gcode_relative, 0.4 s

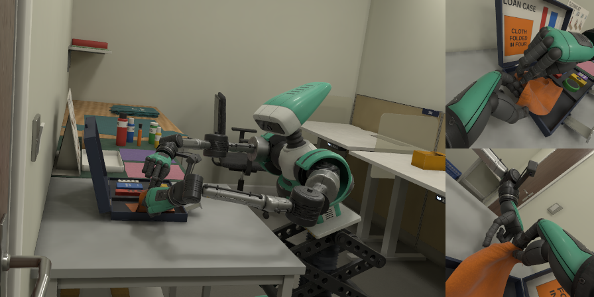R 704 251 107, 36 41 -84, 15 86 49, 0, tips 14 36 125, 24 47 125, 7 48 126, -10 43 56, -22 42 51. L 677 266 62, -24 -73 -64, -95 31 0, 28, tips 15 -25 124, 24 -69 125, 6 -67 125, -10 -40 66, -22 -39 59. Base. Camera 917 1696 541, -27 -94 -19, -96 25 12

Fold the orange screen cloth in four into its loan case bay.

T2 G91 G1 X-0.4 Y-0.1 Z0.2 A0.0 B0.0 C0.0 S15.1
T2 M100 (thumb) 0.1 -5.1 0.1
T2 M100 (index) 0.0 5.0 0.0
T2 M100 (middle) 0.0 6.4 0.1
